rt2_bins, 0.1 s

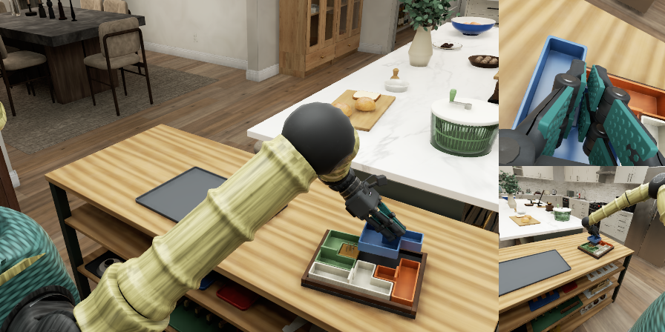R 796 -561 121, 7 -76 -65, -100 -10 0, 6. Camera -224 -735 846, 76 45 -47, 50 -86 -2

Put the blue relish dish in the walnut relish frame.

0 127 128 127 128 128 128 255
